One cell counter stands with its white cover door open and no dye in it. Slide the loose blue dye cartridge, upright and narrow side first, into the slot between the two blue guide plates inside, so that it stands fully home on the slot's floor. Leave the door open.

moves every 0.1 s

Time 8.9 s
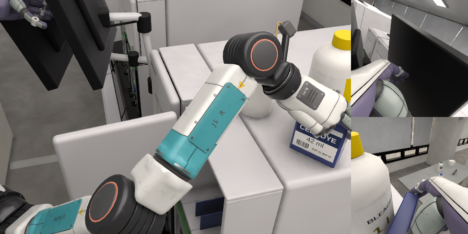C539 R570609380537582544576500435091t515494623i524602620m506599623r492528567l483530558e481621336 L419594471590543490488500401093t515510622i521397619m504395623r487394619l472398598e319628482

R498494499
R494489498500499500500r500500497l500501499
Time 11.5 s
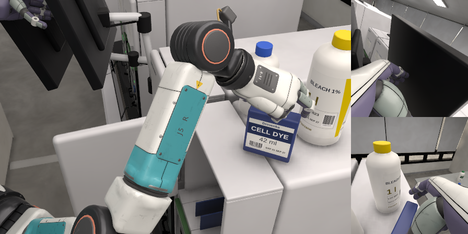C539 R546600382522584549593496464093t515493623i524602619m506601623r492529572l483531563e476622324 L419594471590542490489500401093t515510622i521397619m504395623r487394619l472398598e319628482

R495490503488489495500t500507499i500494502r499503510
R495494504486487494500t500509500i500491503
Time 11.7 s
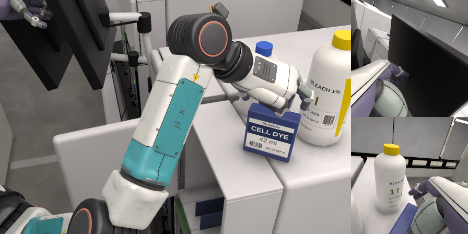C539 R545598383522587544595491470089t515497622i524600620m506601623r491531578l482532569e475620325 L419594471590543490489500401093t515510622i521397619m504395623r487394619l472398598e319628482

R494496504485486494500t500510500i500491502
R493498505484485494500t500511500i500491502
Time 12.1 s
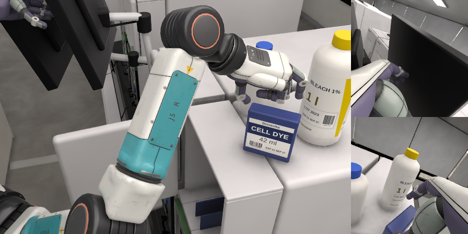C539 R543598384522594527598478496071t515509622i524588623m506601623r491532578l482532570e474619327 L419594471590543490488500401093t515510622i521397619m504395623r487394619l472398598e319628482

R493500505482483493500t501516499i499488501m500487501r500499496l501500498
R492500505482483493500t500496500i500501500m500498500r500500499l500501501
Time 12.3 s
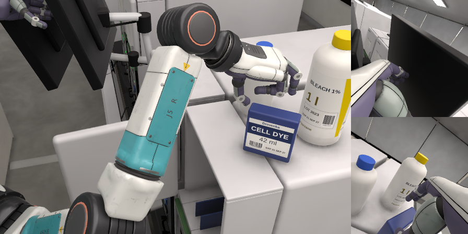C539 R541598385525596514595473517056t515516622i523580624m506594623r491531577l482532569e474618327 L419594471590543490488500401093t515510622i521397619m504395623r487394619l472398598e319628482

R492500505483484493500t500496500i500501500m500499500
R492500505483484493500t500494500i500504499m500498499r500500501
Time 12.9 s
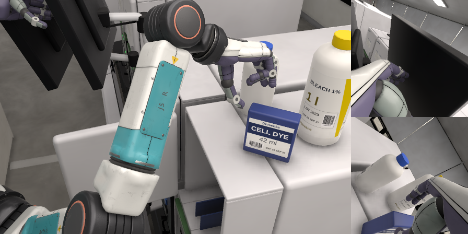C539 R536598388539591488575476561054t515515622i523582623m506587623r491531578l482533570e474617327 L419594471590543490488500401093t515510622i521397619m504395623r487394619l472398598e319628482

R491501504483483493500t500499500i501500500m500498500r500500499l500500501
R492501504482484494500t500495501i500501500m500497500l500500501
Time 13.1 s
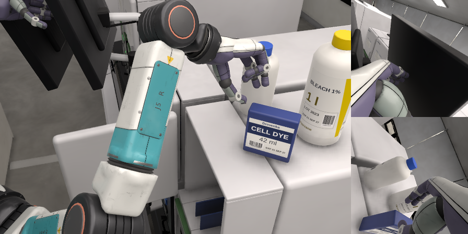C539 R535598388546587481566481573044t516522621i523579623m506583623r491531577l482532569e474618327 L419594471590543490488500401093t515510622i521397619m504395623r487394619l472398598e319628482

R492501504482484494500t499487502i501506500r500500501
R491501504483484494500i500503500
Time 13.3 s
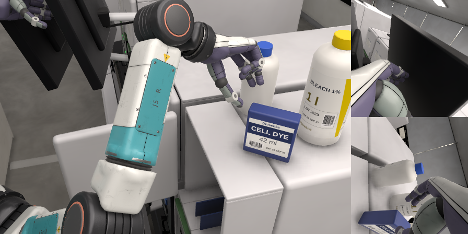C539 R533598389553581476555489583053t515514622i524582623m506583623r491531578l482532570e473617327 L419594471590543490488500401093t515510622i521397619m504395623r487394619l472398598e319628482

R492501503484485494500
R494501502488488495500
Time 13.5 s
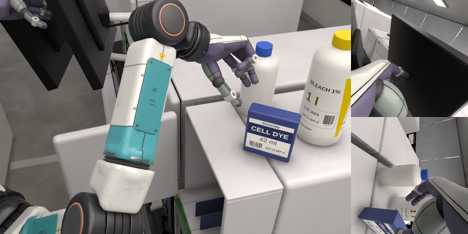C539 R532598390558577473548495588055t515513622i524583623m506583623r491531578l482532570e473617327 L419594471590543490488500401093t515510622i521397619m504395623r487394619l472398598e319628482

R496501501492492497500
R498501501496496499500
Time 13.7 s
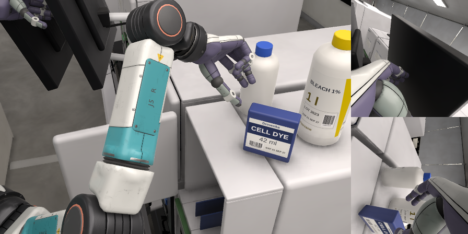C539 R531599390562573472541500591055t515513622i524583623m506583623r491531578l482532570e473618326 L419594471590543490488500401093t515510622i521397619m504395623r487394619l472398598e319628482

hold
hold
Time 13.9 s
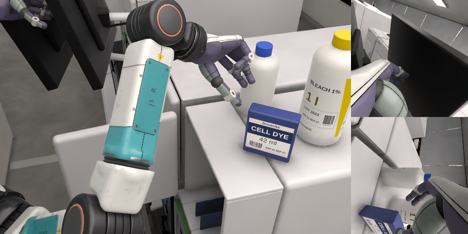C539 R531599390562573472541500591055t515513622i524583623m506583623r491531578l482532570e473618326 L419594471590543490488500401093t515510622i521397619m504395623r487394619l472398598e319628482

R500499499
R501500499t500502500i500498500m500498500
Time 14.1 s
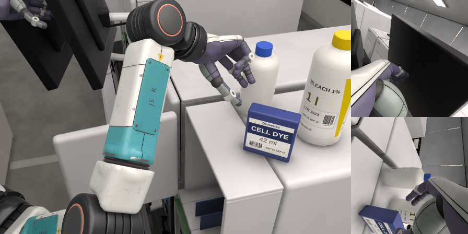C539 R531599390562573472541500591055t515513622i524583623m506583623r491531578l482532570e473618326 L419594471590543490488500401093t515510622i521397619m504395623r487394619l472398598e319628482

R504504498500501500500t500505499i500497500r500500499
R508509496t500501500i500498500r500500499
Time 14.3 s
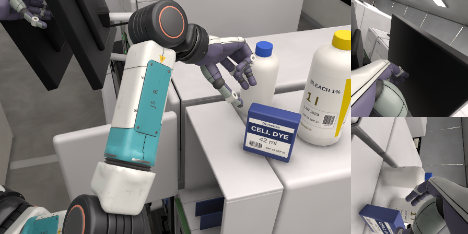C539 R532600390562573472541500591051t515515622i524581623m506581623r491531578l482532570e474618326 L419594471590543490488500401093t515510622i521397619m504395623r487394619l472398598e319628482

R511513495r501500500
R514515493r501500500
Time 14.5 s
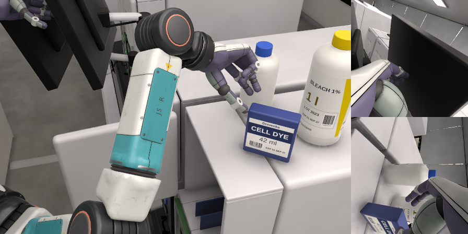C539 R535603389562573471542500591052t515514622i524581623m506581623r492531578l482532570e475620325 L419594471590543489488500401093t515510622i521397619m504395623r487394619l472398598e319628482

R514515493r499500500
R512515494t500501500i500498500m500498500r499500500
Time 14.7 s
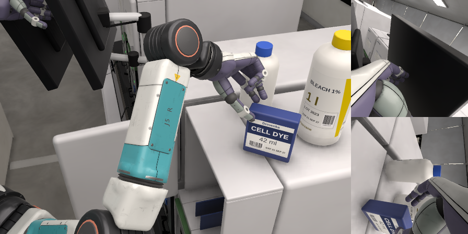C539 R538607387562573472542500591052t515514622i524581623m506581623r491531578l482532570e477624324 L419594471590543489488500401093t515510622i521397619m504395623r487394619l472398598e319628482

R510512495t500504500i500494500m500495500
R507508496t500508500i500491500m500492500
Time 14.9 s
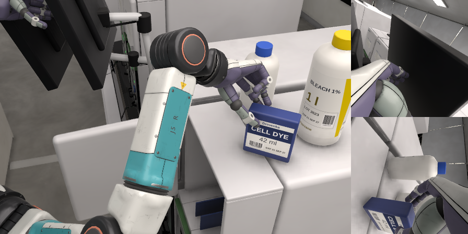C539 R541609386562573472542500591047t515516622i524577623m506578623r491531578l482532570e479626323 L419594471590543489488500401093t515510622i521397619m504395623r487394619l472398598e319628482

R503504498t500510500i500490500m500490500
Rt500508500i500489500m500489500
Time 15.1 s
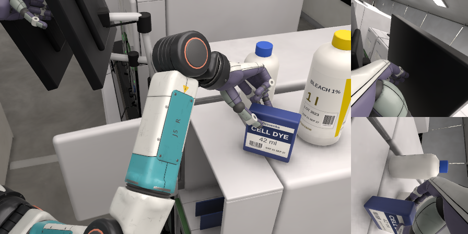C539 R541610386562573472542500591037t515521622i524572623m506573623r491531578l482532570e479627322 L419594471590543489488500401093t515510622i521397619m504395623r487394619l472398598e319628482

Rt500506500i500495500m500495500
Rt500507500i500496500m500495500
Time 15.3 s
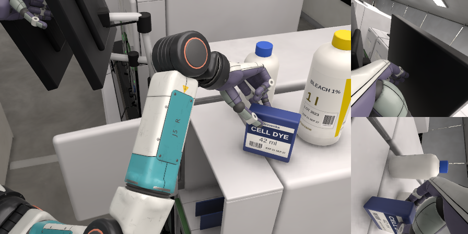C539 R541610386562573472542500591030t515523623i524568623m506568623r491531578l482532570e479627322 L419594471590543490488500401093t515510622i521397619m504395623r487394619l472398598e319628482

Rt501507497i500496499m500497498r500500499
R500500499t502521492i499488497m500489496r501499496l501500498
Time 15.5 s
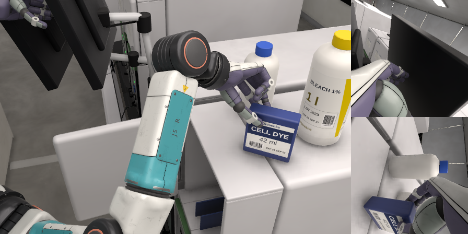C539 R541610386562573472542500591028t515524622i524567623m506568623r491531578l482532570e479627322 L419594471590543490488500401093t515510622i521397619m504395623r487394619l472398598e319628482

Rt504533485i497481494m499483492l502499496
Rt504535484i497480494m499482492r500499496
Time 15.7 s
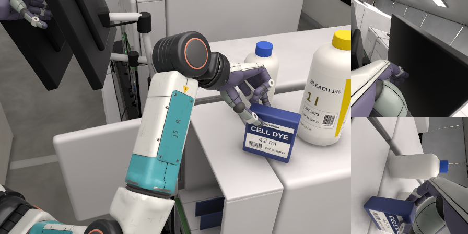C539 R541610386562573472542500591026t515525622i523566623m506567622r492531575l483531567e479627322 L419594471590543490488500401093t515510622i521397619m504395623r487394619l472398598e319628482

Rt504535484i497480494m499481492r500499496l502500496
Rr500499496l501499496
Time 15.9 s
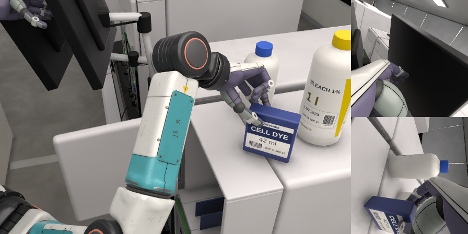C539 R541610386562573472542500591026t515526622i523566623m505567622r492530574l483531566e479627322 L419594471590543490488500401093t515510622i521397619m504395623r487394619l472398598e319628482

R499498499r500499496l501499496
Ri498479494r500499496l501499496
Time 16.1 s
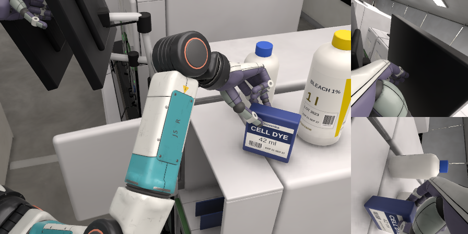C539 R541610386562573472542500591026t515526622i523567623m505567623r492529571l483530562e479627322 L419594471590543490488500401093t515510622i521397619m504395623r487394619l472398598e319628482

Rr500499496l501500496
Rr500499496
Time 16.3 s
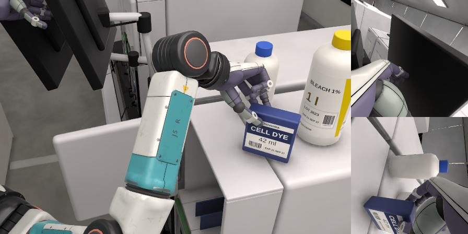C539 R541610386562573472542500591026t515526622i525566623m505567623r492529569l484530560e479627322 L419594471590543490488500401093t515510622i521397619m504395623r487394619l472398598e319628482

Rr500499496l500500498
Rr500500496l500500498
R498495500
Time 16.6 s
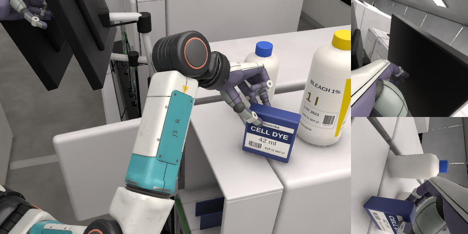C539 R541610386562573472542500591026t515526622i525566623m505566623r492528567l483530558e479627322 L419594471590543490488500401093t515510622i521397619m504395623r487394619l472398598e319628482

R494487499500499500500
R483485499500495500500i496480494m500482492r500500497l500501500
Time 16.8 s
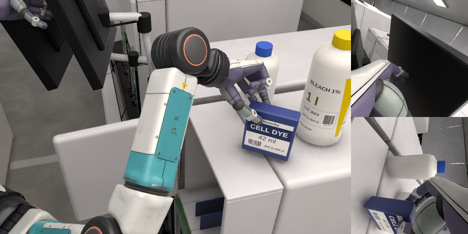C539 R540607386562573472541500591026t515526622i525566623m505566623r492529566l483530557e478626323 L419594471590543490488500401093t515510622i521397619m504395623r487394619l472398598e319628482

R469491500500489500500
R459497499500485500500
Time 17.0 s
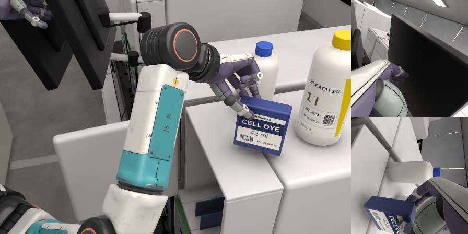C539 R534605386564573477534500594026t515526622i524566623m506567623r492528564l483531556e477626321 L419594471590543489488500401093t515510622i521397619m504395623r487394619l472398598e319628482

R456500499500484500500t504534485
R456500500500484500500
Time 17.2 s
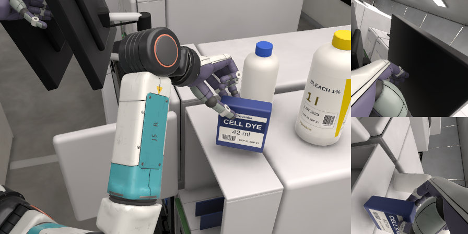C539 R527605386566573483525500597026t515526622i523566623m506567623r492528564l483531556e477629318 L419594471590543489488500401093t515510622i521397619m504395623r487394619l472398598e319628482

R456500501500483500500
R455500501500483501500
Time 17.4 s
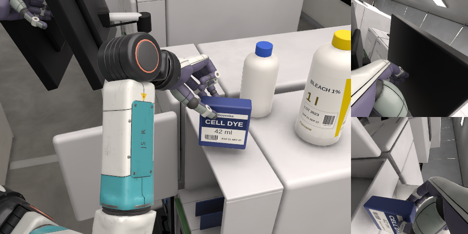C539 R515605387568573493510500600026t515526622i523566623m506566623r492528564l483531556e477631316 L419594471590543489488500401093t515510622i521397619m504395623r487394619l472398598e319628482

R455500500500484501500
R457500499500484500500
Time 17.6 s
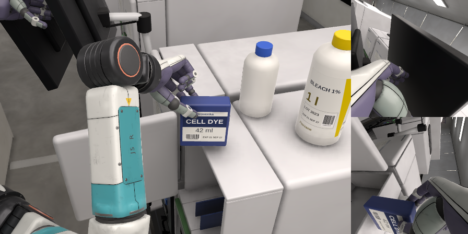C539 R505605387568573502497500600026t515526622i523566623m506566623r492528564l483531556e477633314 L419594471590543489488500401093t515510622i521397619m504395623r487394619l472398598e319628482

R458501499500484501500
R465501500500487501500
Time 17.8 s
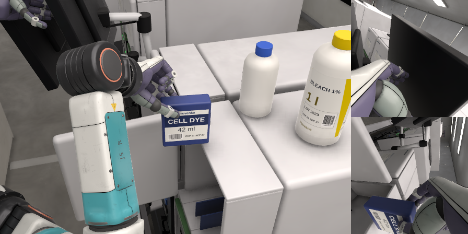C539 R498606387568573508488500599026t515526622i523566623m506566623r492528564l483531556e477634313 L419594471590543489488500401093t515510622i521397619m504395623r487394619l472398598e319628482

R475500501500491501500
R485500501500494501500
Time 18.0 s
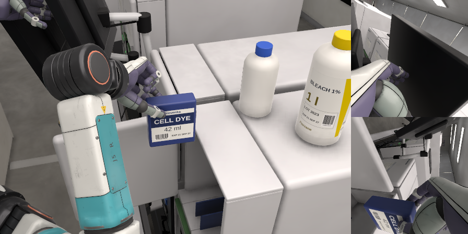C539 R490606387567573515478500598026t515526622i523566623m506566623r492528564l483531556e477634312 L419594471590543490488500401093t515510622i521397619m504395623r487394619l472398598e319628482

R493500500t503533485i498480494
hold
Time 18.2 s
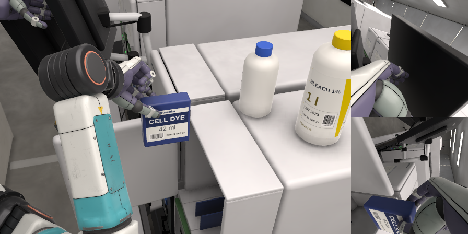C539 R489606388566573516476500597026t515526622i523566623m506566623r492528564l483531556e477634312 L419594471590543490488500401093t515510622i521397619m504395623r487394619l472398598e319628482

hold
hold
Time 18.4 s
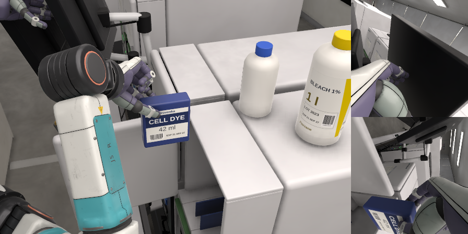C539 R489606387566573516476500597026t515526622i524566623m506567623r492528564l483531556e477634312 L419594471590543490488500401093t515510622i521397619m504395623r487394619l472398598e319628482

R500508500 L496500495
R501519500 L493500488
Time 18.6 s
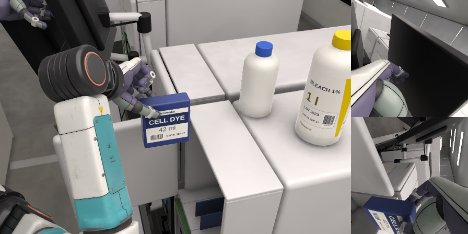C539 R488607388566573516476500597026t515526622i524566623m506567623r492528564l483531556e478636312 L418594470590543489488500401093t515510622i521397619m504395623r487394619l472398598e318627482

R502531500501500499500 L490499481
R502539500 L488499475
